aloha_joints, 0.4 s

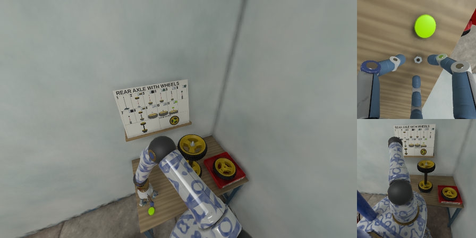R joints -39 64 15 100 -38 22 -14, 340 347 670, -1 -1 -100, -10 99 -1, 47, tips 0 -32 147, 27 16 146, -28 16 147. Torso joints 537. Base. Camera 26 152 1572, 78 0 -63, 0 -100 0
[-0.686, 1.118, 0.258, 1.740, -0.668, 0.384, -0.237, 0.33, 0.000, -0.032, 0.147, 0.027, 0.016, 0.146, -0.028, 0.016, 0.147, 0.537, 0.000, 0.000, 0.000]

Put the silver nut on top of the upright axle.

[-0.697, 1.131, 0.251, 1.732, -0.674, 0.373, -0.234, 0.33, 0.000, -0.031, 0.147, 0.026, 0.016, 0.146, -0.027, 0.016, 0.147, 0.537, 0.000, 0.000, 0.000]
